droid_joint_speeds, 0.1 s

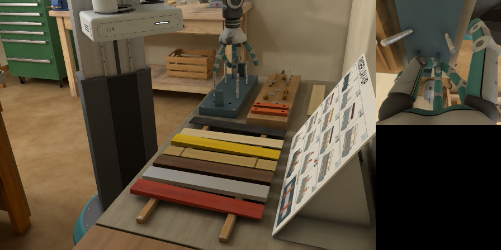R joints -76 35 122 0 22 -100, 163 423 57, 0 1 -100, -100 7 0, 6, tips 0 -11 146, 89 -29 145, 7 9 146, -7 9 146, -89 -29 145. Torso joints 815. Camera 1382 -328 491, -82 37 -44, 43 90 -5

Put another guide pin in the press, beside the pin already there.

[-0.01, 0.01, 0.00, 0.00, 0.00, 0.01, 1.00, 0.000, -0.015, 0.007, 0.010, -0.004, -0.005, 0.013, 0.014, 0.006, -0.006, 0.003, 0.010, -0.010, -0.004, -0.005, 0.000]
